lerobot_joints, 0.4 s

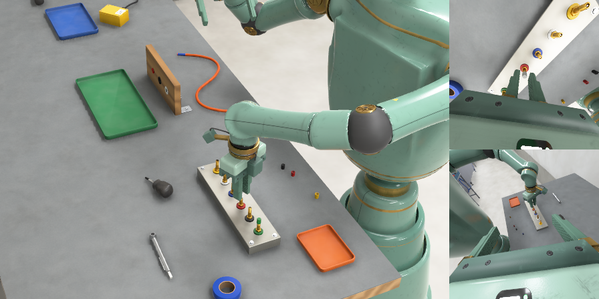R joints 9 49 49 128 -103 128 -73, 303 -329 343, 32 82 -48, 94 -35 2, 110. L joints 96 1 -109 77 -109 84 155, 471 -38 75, 0 -1 -100, -97 -25 0, 19. Torso joints 353. Camera 1264 975 1238, -46 -63 -63, -81 58 1
{"right_j1.pos": 9.0, "right_j2.pos": 49.1, "right_j3.pos": 48.9, "right_j4.pos": 127.6, "right_j5.pos": -102.9, "right_j6.pos": 128.1, "right_j7.pos": -72.5, "right_grip.pos": 100, "left_j1.pos": 96.3, "left_j2.pos": 1.0, "left_j3.pos": -109.4, "left_j4.pos": 76.5, "left_j5.pos": -109.2, "left_j6.pos": 84.0, "left_j7.pos": 154.6, "left_grip.pos": 17, "t1.pos": 352.8}

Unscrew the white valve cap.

{"right_j1.pos": 9.0, "right_j2.pos": 49.1, "right_j3.pos": 48.9, "right_j4.pos": 127.6, "right_j5.pos": -102.9, "right_j6.pos": 128.1, "right_j7.pos": -72.5, "right_grip.pos": 100, "left_j1.pos": 98.5, "left_j2.pos": 0.1, "left_j3.pos": -112.4, "left_j4.pos": 76.6, "left_j5.pos": -105.1, "left_j6.pos": 80.9, "left_j7.pos": 104.9, "left_grip.pos": 17, "t1.pos": 352.8}
